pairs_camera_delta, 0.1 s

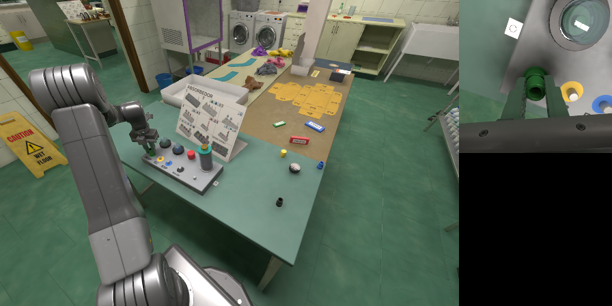R -385 -11 897, 0 71 71, 100 4 -4, 21. Base. Head -52 45. Camera 696, 0 -71 -71

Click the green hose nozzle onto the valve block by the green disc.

position x=+0 y=+0 z=-1 rotation rx=-0.2 ry=+0.1 rz=-0.1 grip=+15 | base forward=+0 left=+0 turn_left=+0.0
